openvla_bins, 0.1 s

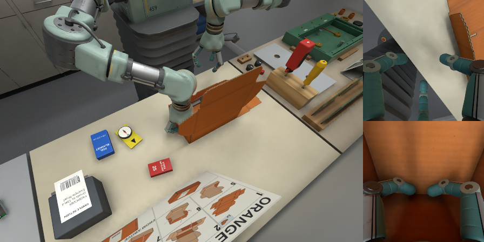R 0 29 677, 0 54 84, 5 84 -54, 23, tips 0 -23 127, 14 8 126, -17 9 129. L 117 -246 744, -1 55 84, 55 70 -46, 65, tips 0 41 143, 35 -20 142, -35 -20 143. Base. Camera 578, 1 -55 -84

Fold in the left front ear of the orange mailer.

128 128 128 128 128 128 51 128 128 128 129 128 129 128 128 128 128 129 128 128 128 128 116 128 128 128 128 128 128 128 128 128 128 128 128
